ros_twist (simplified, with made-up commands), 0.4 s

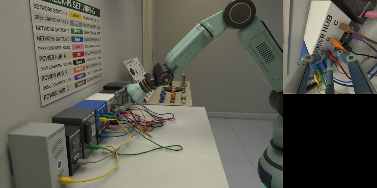R 643 -8 106, 80 7 -59, -60 9 -80, 14, tips 0 -13 147, 14 8 148, -14 8 148. Base. Camera 354 903 381, 18 -96 -22, -98 -19 -1

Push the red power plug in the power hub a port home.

twist: {linear: {x: 0.006, y: -0.001, z: -0.002}, angular: {x: 0.00, y: 0.00, z: 0.00}}
gripper: {position: 0.000}
thumb: {thumb_x: 0.000, thumb_y: 0.015, thumb_z: 0.000}
index: {index_x: -0.005, index_y: -0.002, index_z: -0.001}
middle: {middle_x: 0.010, middle_y: -0.006, middle_z: -0.002}
cmd_vel: {linear: {x: 0.000, y: 0.000}, angular: {z: 0.000}}
